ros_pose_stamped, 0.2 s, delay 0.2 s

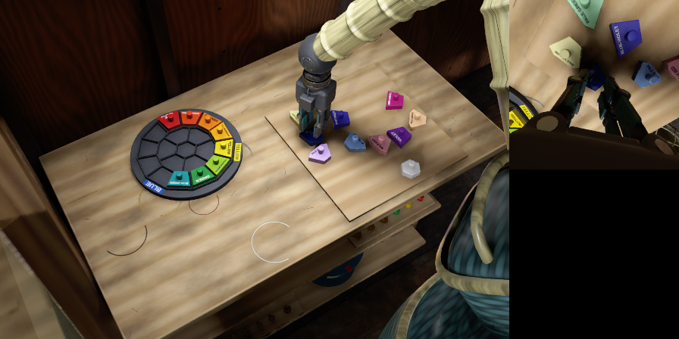R 705 -280 71, 0 0 -100, -95 -30 0, 28. Base. Camera 37 391 1188, 47 -34 -81, -63 -78 -4
pose: {position: {x: 0.7045, y: -0.2797, z: 0.0712}, orientation: {x: 0.806, y: -0.592, z: -0.001, w: 0.000}}
gripper: {position: 0.0275}
base: {forward: 0.0000, left: 0.0000, turn_left: 0.000}

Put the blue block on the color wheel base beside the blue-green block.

pose: {position: {x: 0.7046, y: -0.2800, z: 0.0476}, orientation: {x: 0.806, y: -0.592, z: -0.001, w: 0.000}}
